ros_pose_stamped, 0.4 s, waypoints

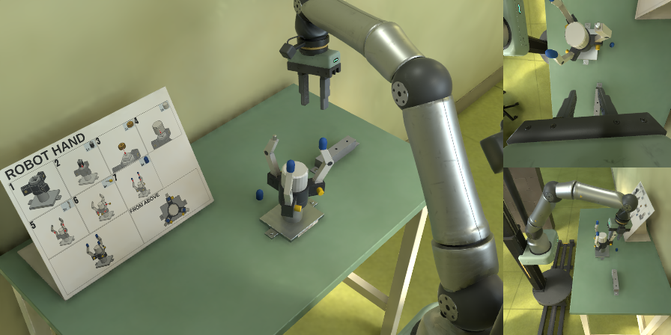R 556 -174 248, -20 10 -98, 97 14 -18, 40. Base. Camera -166 775 1073, 53 -54 -65, -72 -70 0
pose: {position: {x: 0.5560, y: -0.1742, z: 0.2478}, orientation: {x: -0.656, y: -0.747, z: 0.029, w: 0.107}}
gripper: {position: 0.0404}
base: {forward: 0.0000, left: 0.0000, turn_left: 0.000}

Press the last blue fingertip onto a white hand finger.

pose: {position: {x: 0.5907, y: -0.1338, z: 0.1748}, orientation: {x: -0.446, y: -0.874, z: -0.007, w: 0.192}}
base: {forward: 0.0001, left: -0.0001, turn_left: 0.000}
